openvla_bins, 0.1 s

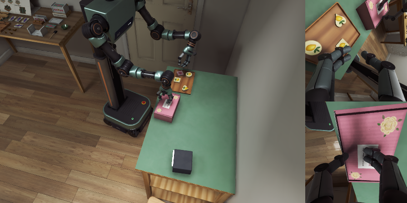R 85 -13 1486, -3 59 81, 93 31 -19, 36, tips 0 -27 145, 12 26 146, -12 26 146. L 224 -287 1599, -40 86 32, -75 -11 -66, 24, tips 0 21 145, 12 -20 147, -12 -20 147. Base. Camera 1261, -3 -61 -79

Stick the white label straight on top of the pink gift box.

126 126 126 128 128 128 73 128 128 128 128 128 128 128 128 128 128 128 128 128 128 128 48 128 128 128 128 128 128 128 128 128 128 128 128
